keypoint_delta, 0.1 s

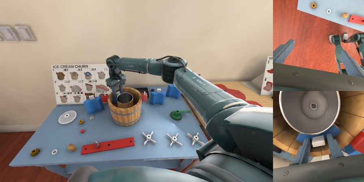R -121 410 487, -1 100 0, -68 -1 -73, 40. L -451 232 93, 0 100 -1, 99 1 11, 110. Base. Head -26 39. Camera 562, 0 63 78, 100 0 0

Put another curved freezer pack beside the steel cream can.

R503489501500500500500500500 L500500500
